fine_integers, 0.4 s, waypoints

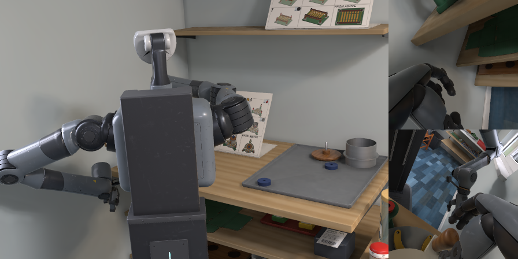R 562 71 953, -1 1 -100, -80 60 1, 49, tips 16 13 124, 26 79 125, 6 79 125, -13 40 66. L 401 258 722, 0 0 -100, -100 -9 0, 16, tips 18 -24 107, 26 -69 109, 6 -44 75, -13 -40 67. Base. Camera -1278 -102 1530, 96 1 -29, -1 -100 -7
56231,7054,95290,14015,-28112,-237,4928,1648,1341,12361,2648,7912,12474,560,7925,12463,-1307,3978,6626,40135,25810,72215,23181,-21172,13,1589,1753,-2398,10740,2596,-6879,10904,560,-4395,7489,-1312,-4036,6662,0,0,0

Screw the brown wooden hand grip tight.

56108,6899,95405,18749,-25105,18,4953,1642,1319,12360,2641,7875,12468,560,7859,12467,-1330,3993,6558,40089,25815,72222,23177,-21177,24,1608,1759,-2377,10741,2633,-6815,10898,560,-4400,7423,-1314,-4035,6671,-5,0,-4
